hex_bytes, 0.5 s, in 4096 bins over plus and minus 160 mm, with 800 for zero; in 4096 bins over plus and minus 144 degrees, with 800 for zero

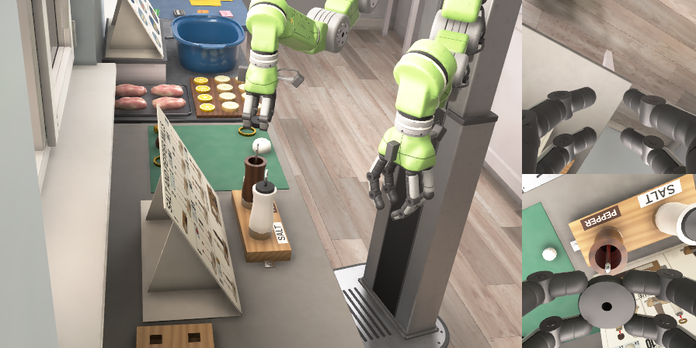R 44 642 1283, 0 100 1, -18 1 -98, 23, tips 19 -22 130, 18 17 130, -18 18 130, -18 -21 130. L 284 600 925, 0 100 0, 60 0 -80, 21, tips 18 18 147, 18 -18 147, -18 -18 146, -18 18 147. Base. Camera 887, 4 51 86, 100 -8 0

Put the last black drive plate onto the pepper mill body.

80D817A73806801800EF78008127F58007E27F58007E37E88008197F3800800800800800800D50800800800800800800800800800800800800800800800
